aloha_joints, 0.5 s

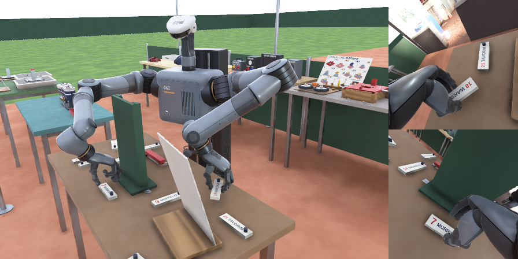R joints 84 40 -83 77 129 -90 -108, 525 -68 54, 0 -1 -100, -93 36 -1, 44, tips 17 17 123, 26 77 125, 6 77 125, -13 40 67. L joints 101 90 -119 126 -96 90 -17, 348 321 54, 2 -8 -100, 38 -92 9, 27, tips 17 -24 123, 25 -68 125, 6 -68 125, -13 -42 56. Torso joints 585. Base. Camera 1163 804 612, -77 -54 -34, -57 82 -3
[1.757, 1.579, -2.081, 2.198, -1.684, 1.576, -0.294, 0.28, 0.017, -0.024, 0.123, 0.025, -0.068, 0.125, 0.006, -0.068, 0.125, -0.013, -0.042, 0.056, 1.467, 0.690, -1.456, 1.348, 2.246, -1.578, -1.890, 0.45, 0.017, 0.017, 0.123, 0.026, 0.077, 0.125, 0.006, 0.077, 0.125, -0.013, 0.040, 0.067, 0.585, 0.000, 0.000, 0.000]

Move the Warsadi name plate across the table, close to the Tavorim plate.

[1.693, 1.490, -2.104, 2.141, -1.739, 1.571, -0.256, 0.13, 0.018, -0.038, 0.120, 0.024, -0.061, 0.123, 0.006, -0.061, 0.123, -0.013, -0.042, 0.056, 1.466, 0.690, -1.456, 1.346, 2.246, -1.578, -1.891, 0.46, 0.017, 0.017, 0.123, 0.026, 0.078, 0.125, 0.006, 0.077, 0.125, -0.013, 0.040, 0.067, 0.585, 0.000, 0.000, 0.000]
